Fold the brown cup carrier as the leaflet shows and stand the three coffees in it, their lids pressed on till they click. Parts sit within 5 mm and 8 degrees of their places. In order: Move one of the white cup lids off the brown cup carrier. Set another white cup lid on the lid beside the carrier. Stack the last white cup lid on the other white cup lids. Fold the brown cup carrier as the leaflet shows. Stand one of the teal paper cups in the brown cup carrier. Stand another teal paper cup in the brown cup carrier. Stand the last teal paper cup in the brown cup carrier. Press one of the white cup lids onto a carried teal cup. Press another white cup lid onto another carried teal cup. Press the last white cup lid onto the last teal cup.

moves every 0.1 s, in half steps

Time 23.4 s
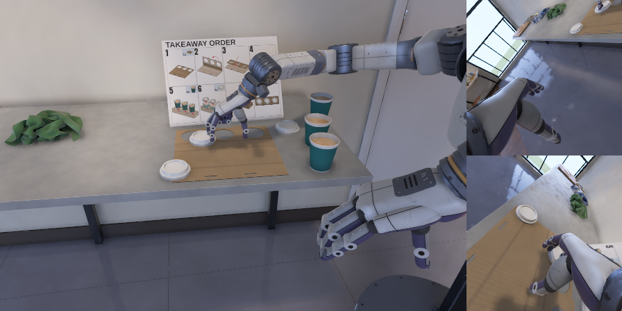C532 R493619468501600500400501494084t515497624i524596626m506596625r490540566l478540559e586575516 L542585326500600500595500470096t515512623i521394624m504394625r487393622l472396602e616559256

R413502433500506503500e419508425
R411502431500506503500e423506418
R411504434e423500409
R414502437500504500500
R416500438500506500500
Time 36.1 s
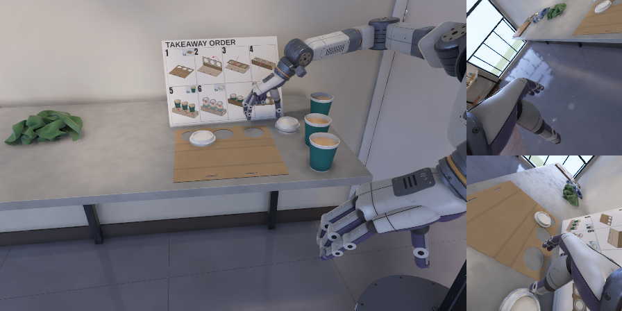C532 R519617499500600499400500491084t515497625i524596626m507597626r490540566l479539560e622558535 L542585326500600500595500470096t515512623i521394624m504394625r487393622l472396602e617559256

R392506468500508500500
R393506469501506501500
R393508469501506501500
R393506469501508501500
R393506469501508501500
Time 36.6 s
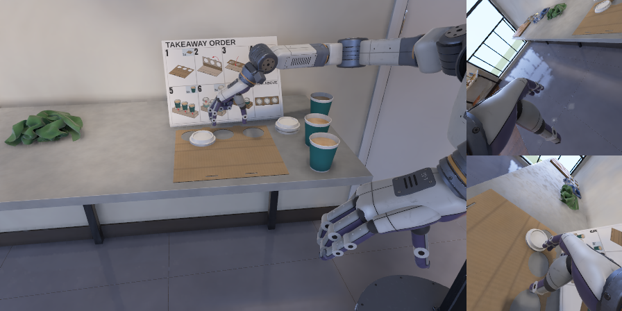C532 R491618490501600499400501497084t515497625i524596626m507597626r490540566l479539560e595571523 L542585326500600500595500470096t515512623i521394624m504394625r487393622l472396602e617559256

R395508470501508501500
R407508475501506501500e420504436
R427506480501504501500
R451502489
R480502495501502501500
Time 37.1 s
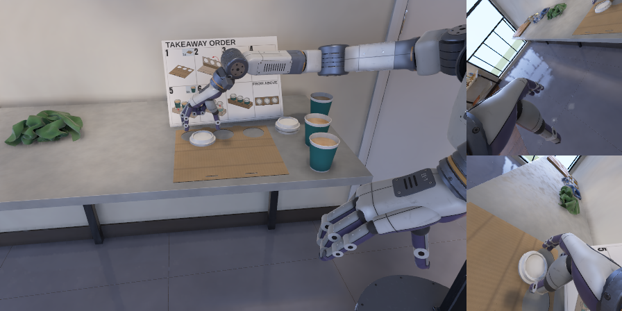C532 R471620485501600499400501501084t515497625i524596626m507597626r490540566l479539560e575574507 L542585326500600500595500470096t515512623i521394624m504394625r487393622l472396602e617559256

hold
hold
hold
R499516501
R499530501
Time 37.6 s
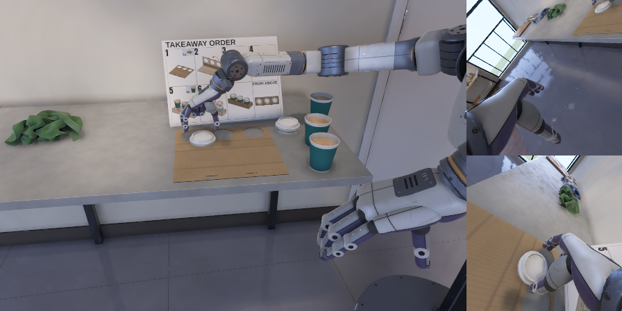C532 R471622485501600500400501502084t515497625i524596626m507597626r490540566l479539560e575574507 L542585326500600500595500470096t515512623i521394624m504394625r487393622l472396602e617559256

R499536501
R499532501
R499520501
hold
hold
hold
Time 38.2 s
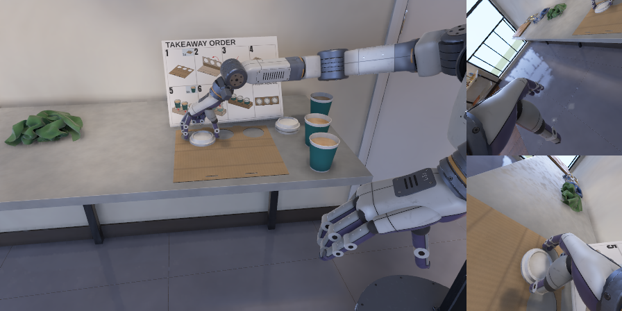C532 R471627485500600500400500502084t515497625i524596626m507597626r490540566l479539560e575577506 L542585326500600500595500470096t515512623i521394624m504394625r487393622l472396602e617559256

Rt500511500i500489500m500489500
hold
Rt500511500i500490500m500489500
Rt500499500i500502500m500499500
Rt500505500i499500500m500497499r500501499l500500499
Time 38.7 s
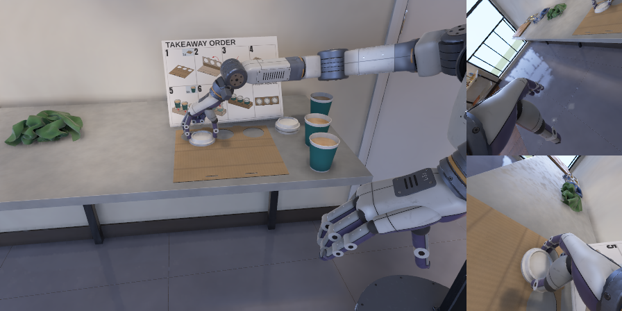C532 R471627485500600500400500502069t515504625i524588626m507588626r490540566l479539560e575577506 L542585326500600500595500470096t515512623i521394624m504394625r487393622l472396602e617559256

Rt500511500i500497500m500495499r500500497l500500497
Rt501515500i500494500m500493499l501500497
Rr500500497
Rt501514500i500493500m500490499r500500497l501501497
Rr500500497
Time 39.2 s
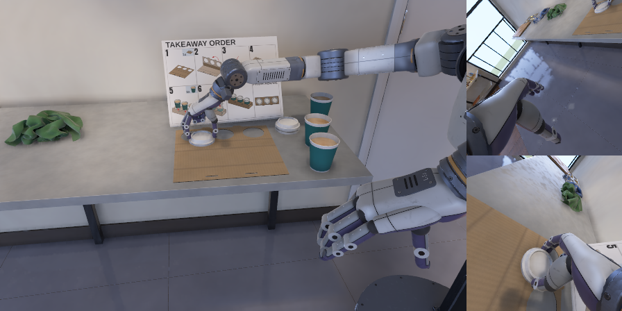C532 R471627485500600500400500502067t515506625i524587626m507589626r491540561l479540555e575577506 L542585326500600500595500470096t515512623i521394624m504394625r487393622l472396602e617559256

Rr500500497l500500498
Ri499494500r500500497l500500498
hold
R500488500
R501466499r499501498l500501499
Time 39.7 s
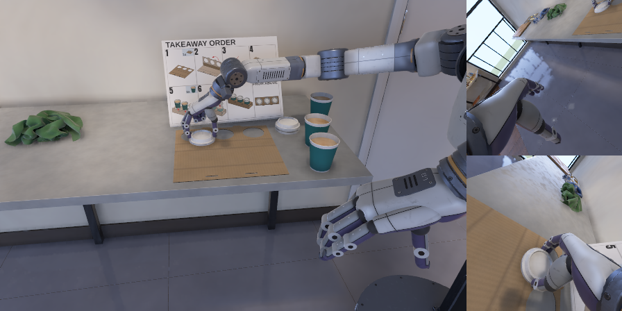C532 R471625485501600500400501502067t515506625i523586626m507589626r491540558l479540553e575576506 L542585326500600500595500470096t515512623i521394624m504394625r487393622l472396602e617559256

R517450505
R543448512
R568458520r500502499l500501499
R581472524500498500500
R583484524500496500500
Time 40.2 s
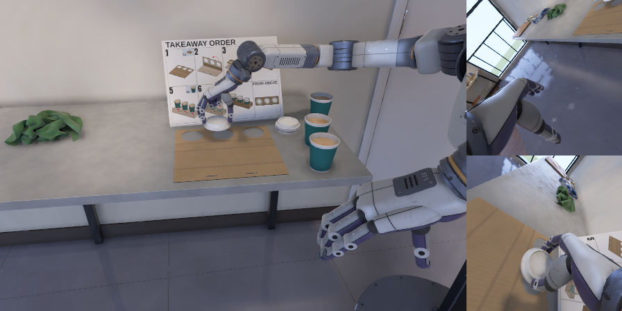C532 R486614490500600500400500501067t515506625i523586626m507588626r490542556l478541551e586572517 L542585326500600500595500470096t515512623i521394624m504394625r487393622l472396602e617559256

R583494524499494499500
R582502522499494499500e575476548
R578504521499494499500
R578504521499494499500
R578502521499494499500
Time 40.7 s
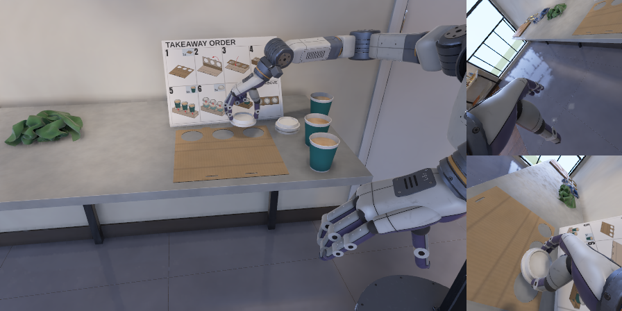C532 R507615496500600500400500496067t515506625i523586626m507588626r490542556l478542551e606567529 L542585326500600500595500470096t515512623i521394624m504394625r487393622l472396602e617559256

R578502521500494500500
R578502521500494500500
R578504521499492499500
R578504521499492499500
R576502523499494499500
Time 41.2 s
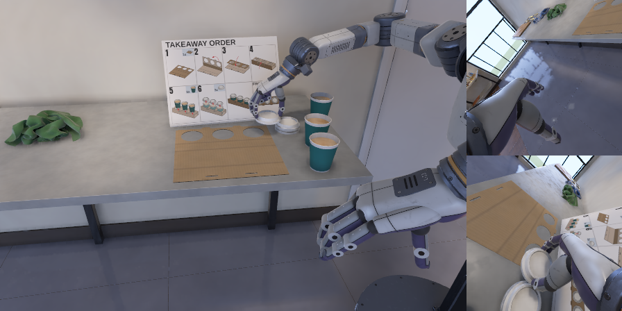C532 R528615501499600500401499490067t515506625i523586626m507588626r490542556l478542551e626555535 L542585326500600500595500470096t515512623i521394624m504394625r487393622l472396602e617559256

R576502523500494500500
R573506520500494500500
R569512519500494497500
R549518514
R523528507500498500500
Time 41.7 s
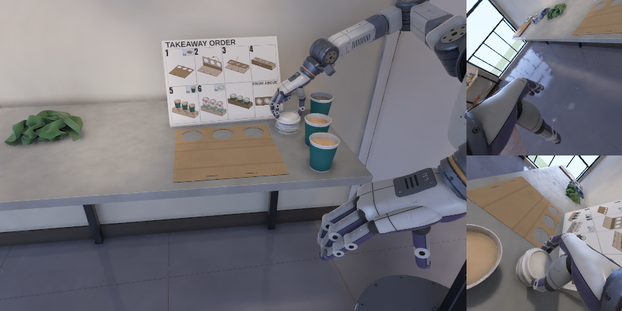C532 R544618506500600500401500485067t515506625i523586626m507588626r490542556l478542551e641542535 L542585326500600500595500470096t515512623i521394624m504394625r487393622l472396602e617559256

R504526501
R499514501
hold
R500500500
hold
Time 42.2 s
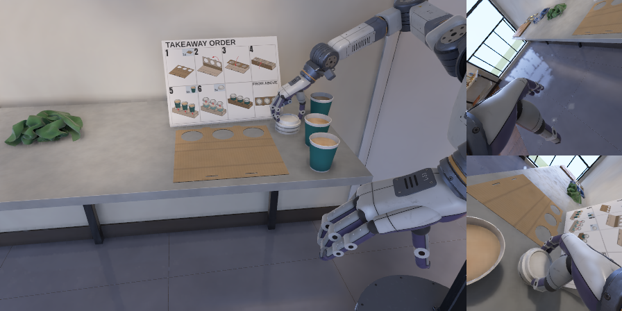C532 R544621506500600500401500485067t515506625i523586626m507588626r490542556l478542551e641542535 L542585326500600500595500470096t515512623i521394624m504394625r487393622l472396602e617559256

Rt500507500i500497500m500495500 L494506513500506500500
Rt499500500i500499500m500499500 L485514535500514500500
Rt500498500i500502500m500502500 L475524561500524500500
Rt500496500i500504500m500505500 L467532578500530500500
R500486500t501493500i500509500m500508500r500499502l500499501 L462536590500536500500
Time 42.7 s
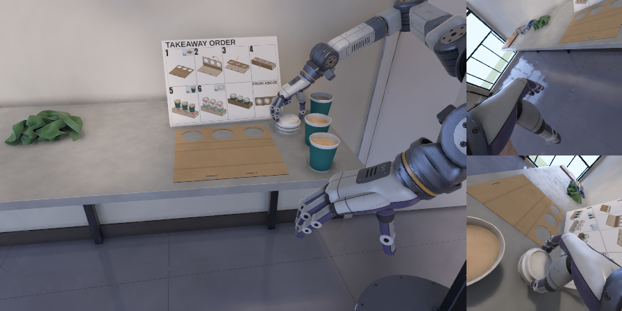C532 R544621506500600500401500485072t515503625i524589626m507591626r490542556l478542551e641542535 L537590337500600500590500455096t515512623i521394624m504394625r487393622l472396602e605565261

R500462500t500494500r500497503l501497503 L461538594500538500500
R488442495t500497500r500499506l500498505 L463538596500538500500
R467438486r500500504l500499503 L464536594500538500500
R439452475r500500503l500500502 L461538594500538500500e430526563
R415478466499502501500r500500502l501500502 L458538594501536501500
